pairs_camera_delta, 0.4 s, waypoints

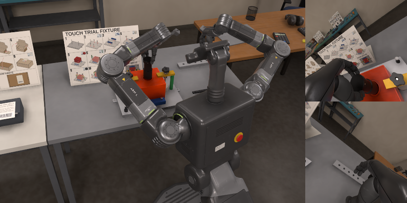R 294 -300 1656, -4 75 66, -30 -64 71, 64, tips 15 7 124, 24 86 125, 7 87 125, -10 40 66, -21 39 59. L -20 -215 1498, -7 76 64, 53 57 -62, 43, tips 15 -17 124, 24 -74 125, 6 -76 125, -10 -43 55, -22 -42 51. Base. Camera 1084, 4 -74 -67

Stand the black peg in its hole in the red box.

R: position x=+0 y=+0 z=+0 grip=+1 thumb thumb_x=+0 thumb_y=+0 thumb_z=+0 index index_x=+0 index_y=+0 index_z=+0 middle middle_x=+0 middle_y=+0 middle_z=+0 ring ring_x=+0 ring_y=+0 ring_z=+0 little little_x=+1 little_y=+0 little_z=+0 | L: position x=+0 y=+8 z=+7 grip=-15 thumb thumb_x=+2 thumb_y=-26 thumb_z=-6 index index_x=-2 index_y=+12 index_z=-3 middle middle_x=+0 middle_y=+13 middle_z=-3 ring ring_x=+0 ring_y=+0 ring_z=+0 little little_x=+0 little_y=+0 little_z=+0 | base forward=+0 left=+0 turn_left=+0.0
